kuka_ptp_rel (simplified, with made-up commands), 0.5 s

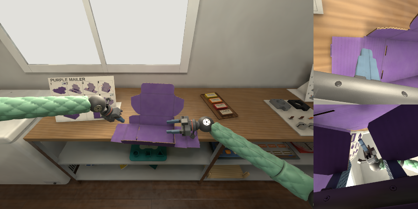R joints 23 48 -44 117 114 -41 112, 619 -71 901, 8 97 -21, -100 8 -3, 61. L joints 88 61 -110 120 77 -42 53, 681 219 887, 24 -43 -87, -19 -90 39, 0. Torso joints 710. Base. Head 0 40. Camera 145 1 1479, 76 0 -65, 0 -100 0

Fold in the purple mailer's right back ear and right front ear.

R: PTP_REL {A1 0.53, A2 -1.23, A3 -1.42, A4 -0.45, A5 -1.26, A6 0.63, A7 1.73}
R: GRIP(50.7)
